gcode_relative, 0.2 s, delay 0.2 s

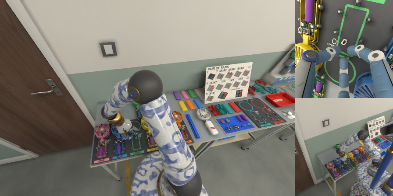R 382 156 46, -10 -38 -92, 26 88 -40, 16, tips 0 -16 147, 14 8 146, -14 8 147. Base. Camera 41 135 731, 67 -14 -73, -20 -98 0

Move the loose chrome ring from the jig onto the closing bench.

G91 G1 X-8.2 Y-9.4 Z-3.5 A0.0 B0.1 C-0.4 S17.0
